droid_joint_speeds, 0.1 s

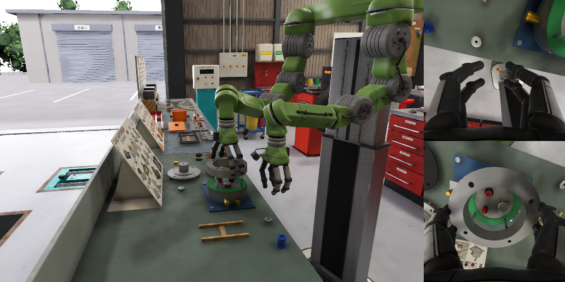R joints -17 16 33 58 128 138 59, 562 -52 135, 0 0 -100, 7 100 0, 126, tips 18 -78 143, 18 79 143, -18 78 143, -18 -79 143. L joints -10 -19 74 44 138 122 -131, 485 127 100, -1 0 -100, -16 -99 0, 37, tips 19 26 147, 18 -26 147, -18 -26 147, -18 26 147. Torso joints 837. Base. Camera 1107 794 519, -48 -84 -28, -87 50 -1

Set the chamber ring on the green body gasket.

[0.00, 0.01, -0.05, 0.01, 0.05, -0.07, 0.05, 0.00, 0.000, 0.000, 0.000, 0.000, 0.000, 0.000, 0.000, 0.000, 0.000, 0.000, 0.000, 0.000, 0.00, 0.00, 0.00, 0.00, 0.00, 0.00, 0.00, 0.70, 0.000, 0.000, 0.000, 0.000, 0.000, 0.000, 0.000, 0.000, 0.000, 0.000, 0.000, 0.000, 0.000, 0.000, 0.000, 0.00]
